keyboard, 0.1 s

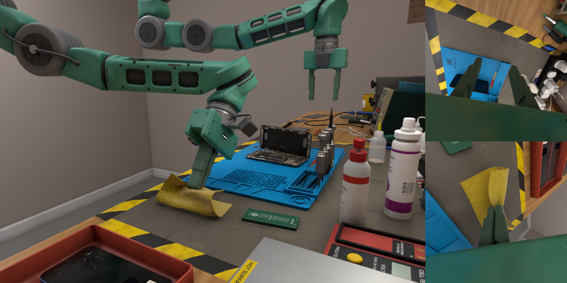R -41 203 461, -34 79 -51, -43 -62 -66, 2. L 323 84 836, 0 100 0, 85 0 -53, 56. Camera 228, -1 23 97, 100 4 0

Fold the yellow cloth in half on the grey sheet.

R> d3 f5 w5 k1 j1 x2
